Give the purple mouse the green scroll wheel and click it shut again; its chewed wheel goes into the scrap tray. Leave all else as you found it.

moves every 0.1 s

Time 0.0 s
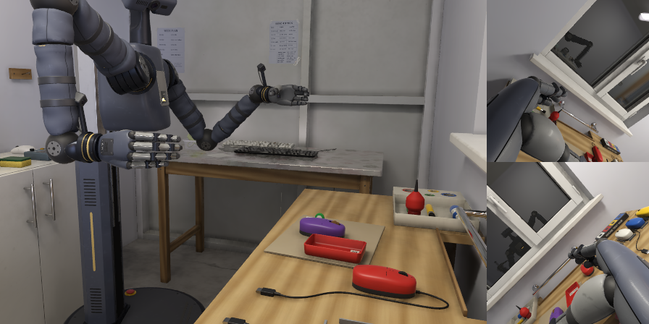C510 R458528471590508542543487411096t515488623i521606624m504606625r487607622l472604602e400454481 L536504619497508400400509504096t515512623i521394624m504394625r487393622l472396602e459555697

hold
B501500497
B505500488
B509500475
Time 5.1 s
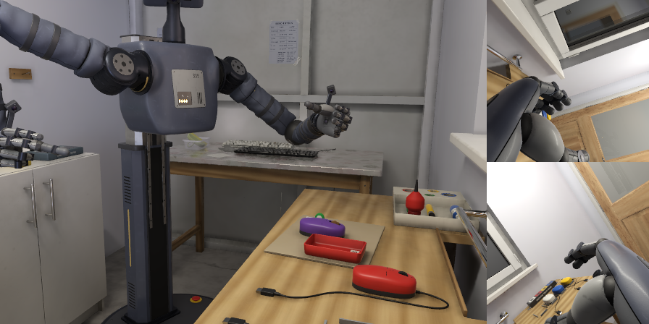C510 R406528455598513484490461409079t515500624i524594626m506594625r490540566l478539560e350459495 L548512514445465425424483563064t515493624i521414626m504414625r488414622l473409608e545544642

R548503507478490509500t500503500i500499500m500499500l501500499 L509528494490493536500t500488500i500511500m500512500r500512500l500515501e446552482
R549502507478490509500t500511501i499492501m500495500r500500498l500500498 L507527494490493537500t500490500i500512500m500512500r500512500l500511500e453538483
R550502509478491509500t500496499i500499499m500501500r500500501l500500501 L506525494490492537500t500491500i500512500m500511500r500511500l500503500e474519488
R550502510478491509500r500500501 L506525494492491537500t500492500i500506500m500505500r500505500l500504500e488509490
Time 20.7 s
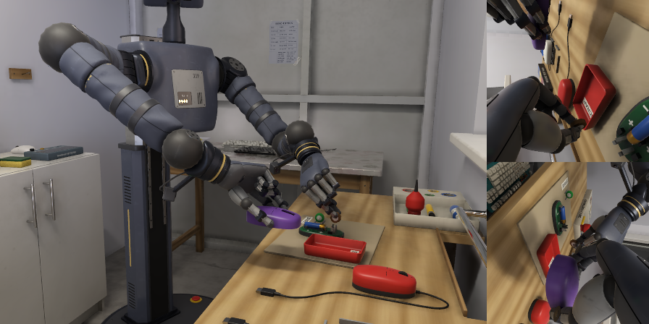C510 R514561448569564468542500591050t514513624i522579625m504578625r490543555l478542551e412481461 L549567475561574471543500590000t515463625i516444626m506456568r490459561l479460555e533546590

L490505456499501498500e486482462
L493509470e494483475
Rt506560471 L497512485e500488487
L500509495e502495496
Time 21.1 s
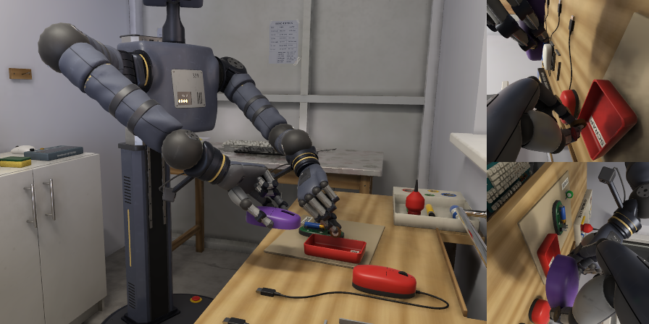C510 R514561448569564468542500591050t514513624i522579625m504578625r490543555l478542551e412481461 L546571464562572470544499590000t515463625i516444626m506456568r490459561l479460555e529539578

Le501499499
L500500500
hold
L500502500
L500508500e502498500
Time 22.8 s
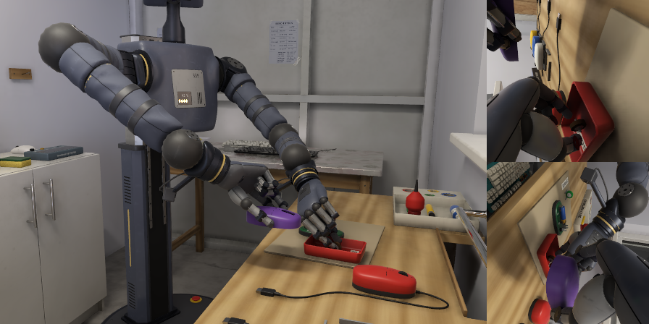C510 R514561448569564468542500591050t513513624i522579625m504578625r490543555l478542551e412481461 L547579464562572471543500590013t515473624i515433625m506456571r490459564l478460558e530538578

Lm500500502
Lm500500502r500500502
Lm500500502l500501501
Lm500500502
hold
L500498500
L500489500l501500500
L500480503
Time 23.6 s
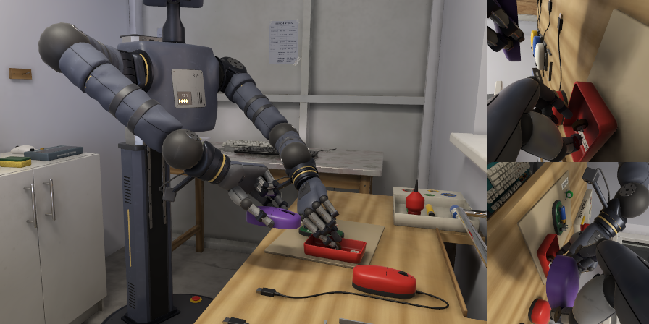C510 R514561448569564468542500591050t513513624i522579625m504578625r490543555l478542551e412481461 L547577464562572471543500590013t515473624i515434625m506456574r490459566l478461559e530538578

L500474514500500501500
L500474527
L500484539501499502500
L500495548501498502500
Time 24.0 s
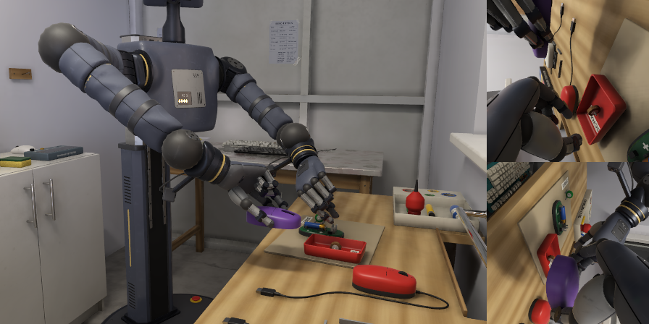C510 R514561448570564468542500591050t513513624i522579625m504578625r490543555l478542551e412481461 L546567474561573471543500590013t515473624i515434625m506456574r490459566l479461559e537539588

L500500551501498502500
L500501551501498502500
L500501551501498502500
L500501551502498502500
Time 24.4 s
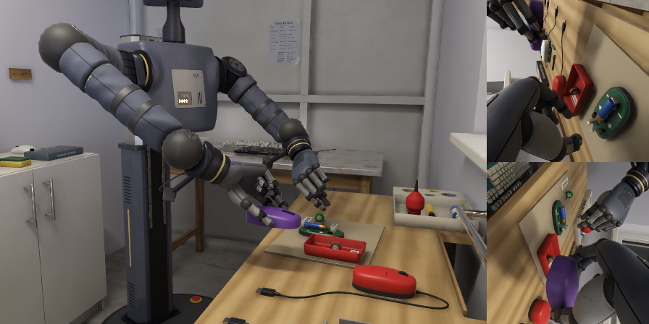C510 R514561448570564468542500591050t513513624i522579625m504578625r490543555l478542551e412481461 L546567497560575473540501592013t515473624i515434625m506456574r490459566l479461559e542545607

L500501548502498502500
L500503543501498503500
L501509534501499502500
L502516524
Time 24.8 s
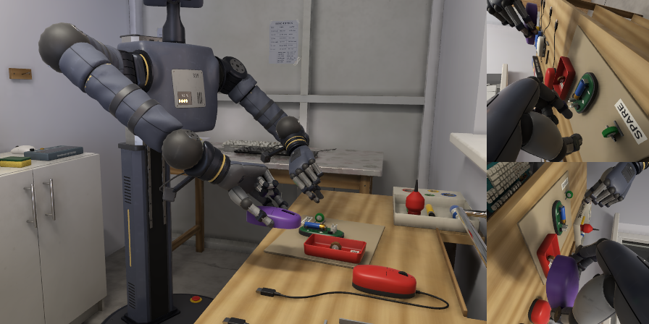C510 R514561448570564468542500591050t513513624i522579625m504578625r490543555l478542551e412481461 L546569516558578476538501592013t515473624i515434625m506456574r490459566l479461559e545546625

L503519511
L503519502
L502512499
L500504500
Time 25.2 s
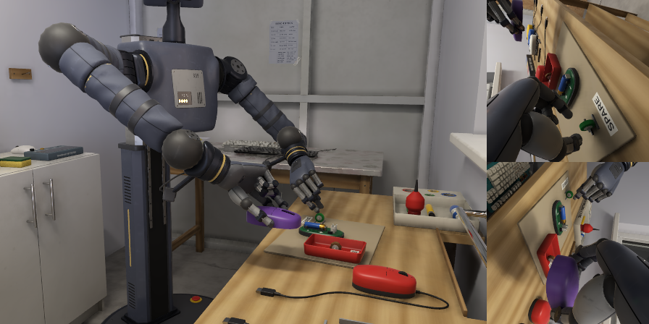C510 R514561448569564468542500591050t513513624i522579625m504578625r490543555l478542551e412481461 L547576518558578476538500592013t515473624i515434625m506456574r490459566l479461559e543548629

hold
hold
L502503500500503500500
L504507500500505500500t501495499i501504499m500500499r500500499l500500499
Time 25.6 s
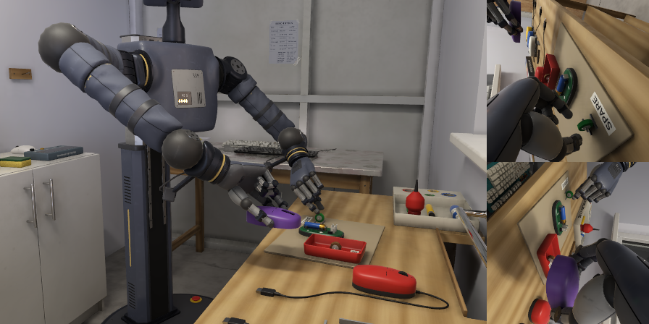C510 R514561448569564468542500591050t513513624i522579625m504578625r490543555l478542551e412481461 L548577518558578474541500591013t515473624i515434625m506456574r490459566l479461559e544547629

L503509500500504500500t500498500i500502500m500500501r500500501l500500501
L501508500t500496499i500503499m500500499r500500499l500500499
L500505500i500502500m500500498r500500498l500500498
Lt500499500i499500500m499500500r499500500l501500500
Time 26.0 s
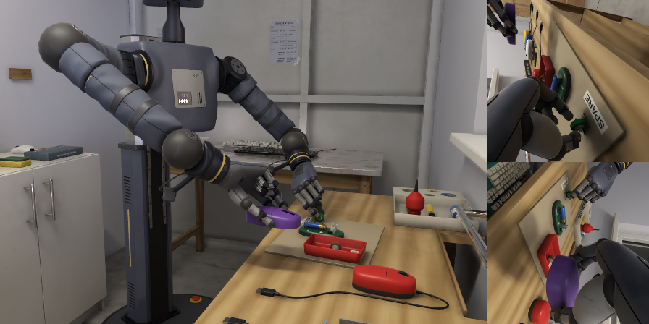C510 R514561448569564468542500591050t513513624i522579625m504578625r490543555l478542551e412481461 L548580518557578473543500590007t515468624i516437625m506456572r490460564l479461558e544547630

Lt500498500i500501500m500500499r500500499l500500499
Lt500500501i500501501m500500502r500500502l500500502
Lt500497501i500503501
Lt500497501
Lt500495500i500506500
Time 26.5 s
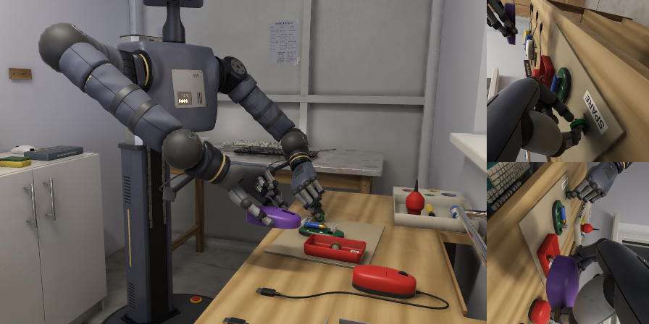C510 R514561448569564468542500591050t513513624i522579625m504578625r490543555l478542551e412481461 L548580518557578473543500590003t515466625i515439626m506456574r490460566l479461560e544547630

Lt500494500i501507500
Lt500494500i501507500
Rt508559472 Lt500497500i501506500
Lt501495498i501506498m500500499r500500499l500500499
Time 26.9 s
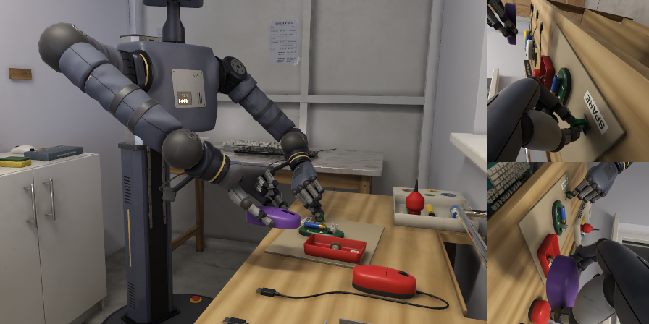C510 R514561448569564468542500591050t513513624i522579625m504578625r490543555l478542551e412481461 L548580518557578473543500590000t515463625i516443627m506456574r490460566l479461560e544547630

Li501506497m500500497r500500497l500500497
Li501504498
Li500502498m500500497r500500497
Lm500500497r500500497l501499498
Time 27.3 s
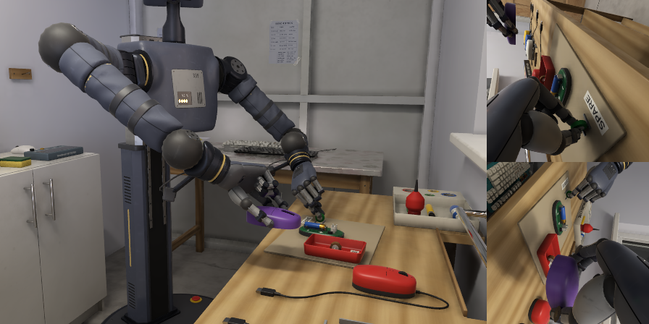C510 R514561448569564468542500591050t514513624i522579625m504578625r490543555l478542551e412481461 L548580518557578473543500590000t515464625i516445626m506456571r490460563l478461557e544547630

hold
L500499501
L500493500
L500485499
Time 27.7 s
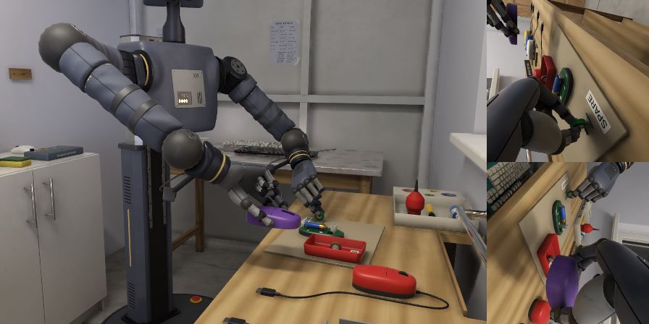C510 R514561448569564468542500591050t514513624i522579625m504578625r490543555l478542551e412481461 L548578518557578473543500590000t515463625i516444626m506456569r490460561l479460555e544547630

L501477494
L502474487
L502481473500501499500
L503491460499501498500
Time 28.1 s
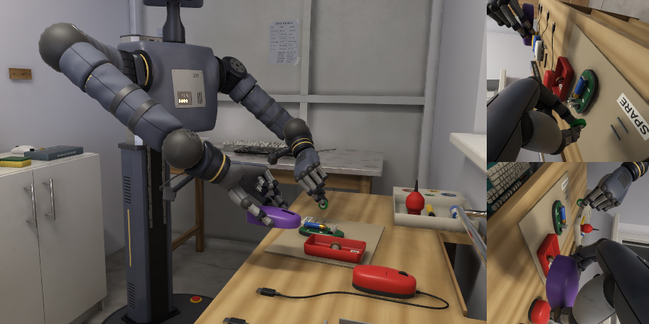C510 R514561448569564468542500591050t514513624i522579625m504578625r490543555l478542551e412481461 L549569509557577472544500590000t515463625i516444626m506456569r490460561l479460555e547544623

L504497456499500497500
L504498459499500498500
L503499467498500498500
L502501475
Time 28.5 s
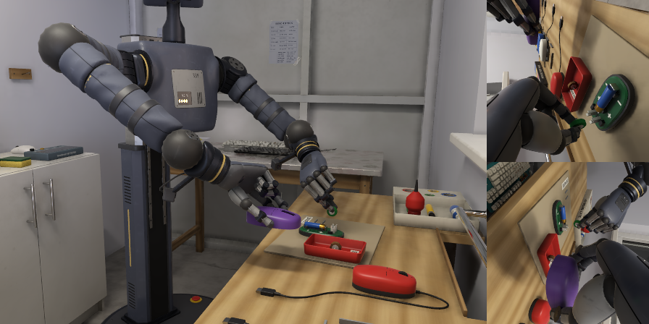C510 R514561448569564468542500591050t514513624i522579625m504578625r490543555l478542551e412481461 L551568493560575471543500590000t515463624i516444626m506456569r490460561l479460555e544543606

L501506486
L501509493
L500507498
hold
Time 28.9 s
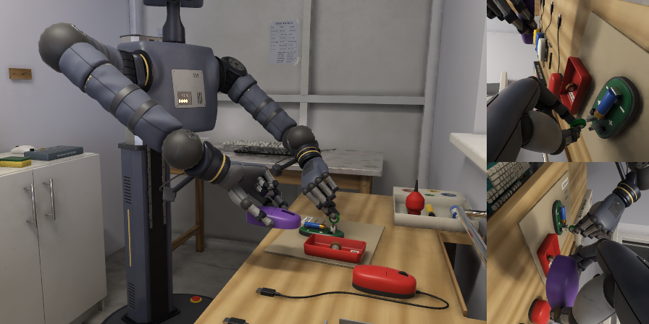C510 R514561448569564468542500591050t514513624i522579625m504578625r490543555l478542551e412481461 L551571490560575471543500590000t515463624i516444626m506456569r490460561l479460555e542543603

hold
hold
L500503501500500499500
L501507501500499499500
L501508501
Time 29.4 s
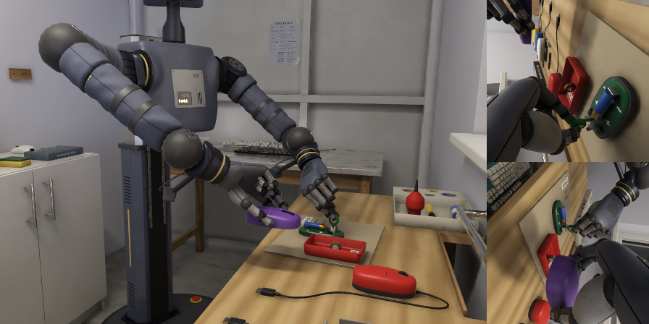C510 R514561448569564468542500591050t514513624i522579625m504578625r490543555l478542551e412481461 L551572490561574471543500590000t515463624i516444626m506456569r490460561l479460555e542544603

L500507500
L499507500
L499506500
L500504500
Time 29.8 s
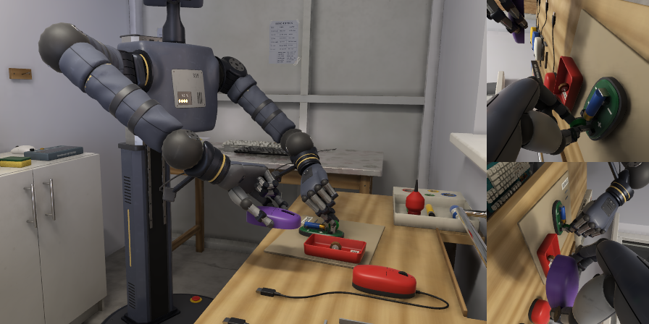C510 R514561448569564468542500591050t514513624i522579625m504578625r490543555l478542551e412481461 L551575490561574472542500591000t515463624i516444626m506456569r490460561l479460555e541545603

hold
hold
Lt501496499i501503499r500499500
Lt500499500i500501500r500499500
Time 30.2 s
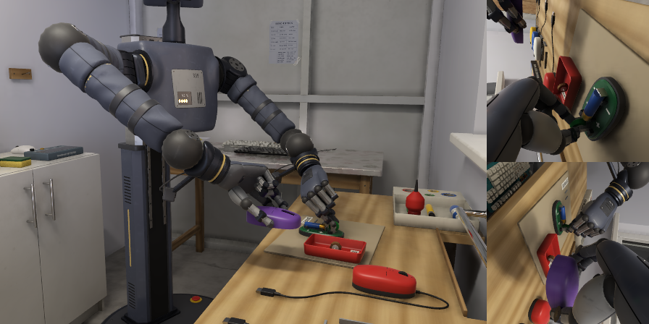C510 R514561448569564468542500591050t514513624i522579625m504578625r490543555l478542551e412481461 L551576490561574472543500591000t515463625i516443626m506456569r490459561l479460555e541545603

Lt500501500i500499500r500501500
Lt500502500i500498500r500501500
Lt500504500i499497500
Lt500505500i499495500
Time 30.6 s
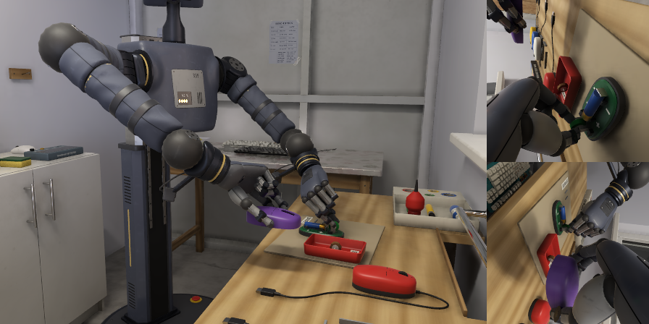C510 R514561448569564468542500591050t514513624i522579625m504578625r490543555l478542551e412481461 L551576490561574472543500591001t515465625i516442626m506456569r491460561l479460555e541545603

Lt500505500i499493500m500500502r500500502l500500502
Li499495500m500501503l500501502
Li500498500m500501503l500501503
Lm500500502r500500502
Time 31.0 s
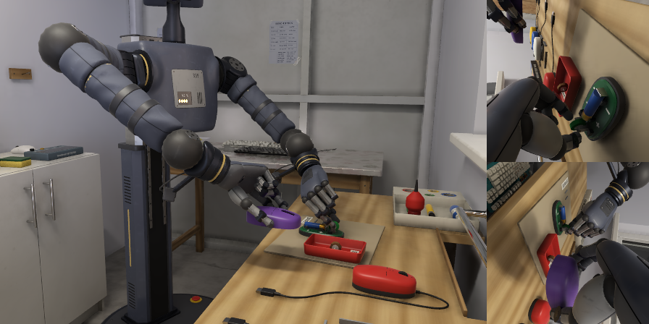C510 R514561448569564468542500591050t514513624i522579625m504578625r490543555l478542551e412481461 L551576490561574472542500591008t515470625i515436626m507457572r491460563l479461558e541545603

L500498500m500500502l500500502
L500492501r500500502
L501484502l500500501
L503475506
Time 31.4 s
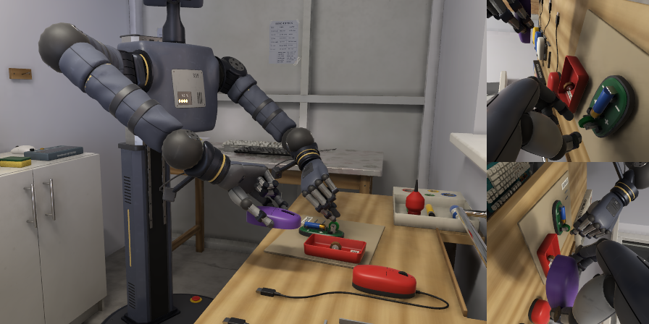C510 R514561448569564468542500591050t514513624i522579625m504578625r490543555l478542551e412481461 L552571490561574471543500590008t515470625i515436626m507457574r491460565l479461559e542544603

L506471511501500501500t500495500i500505500m500499501
L511477518503500506500t500494500i500506500
R501500502 L514486524506501511500t500494500i500506500
R507501509e501503500 L518492529507501513500t500498499i500503499
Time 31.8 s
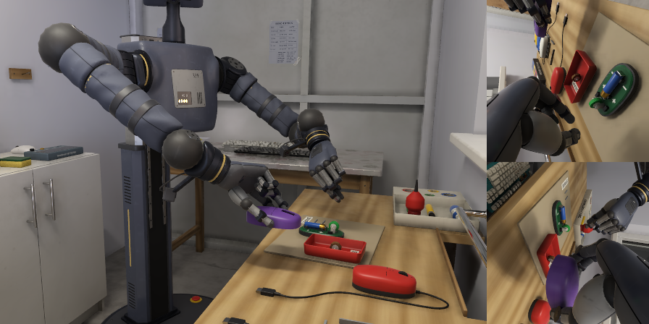C510 R514561449569564468542500591050t514513624i522579625m504578625r490543555l478542551e412481461 L556562499552582475543499590000t515464625i516442626m507456574r491460565l479461560e548539608

R513502517e503506500 L521494532507501514500t501495498i501506498m500500498r499500499l500500499
R520504527500501501500e507510499 L520495533506501514500t500498500i500502500m499500500r499500501l501500500e515485524
R526504535 L518495530506500512500t500497499i500503499m500500499r499500500l500500499
R528504539499501500500 L514497523505500509500t500498500m500500498r500499498l500500498
